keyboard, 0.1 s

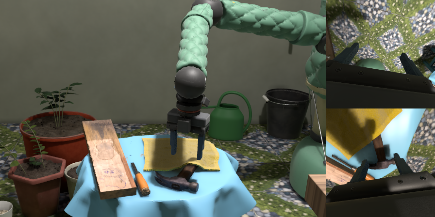R 84 508 1093, 0 100 0, 93 0 -37, 67. L 966 366 1039, 0 100 0, -100 0 -8, 110. Camera 1016, 1 33 95, 100 -3 0

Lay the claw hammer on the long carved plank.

R> f1 x3
